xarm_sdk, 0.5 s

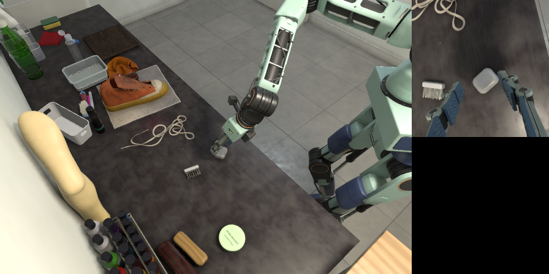R 552 87 815, 37 -12 -92, -65 -74 -17, 64. Camera 503 661 1606, 11 -60 -79, -99 -14 -4
arm.set_servo_cartesian([552.1, 87.2, 814.9, -169.7, -20.9, -44.7])
arm.set_gripper_position(395)

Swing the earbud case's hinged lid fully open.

arm.set_servo_cartesian([556.6, 85.8, 819.2, -169.0, -3.5, -97.0])
arm.set_gripper_position(377)
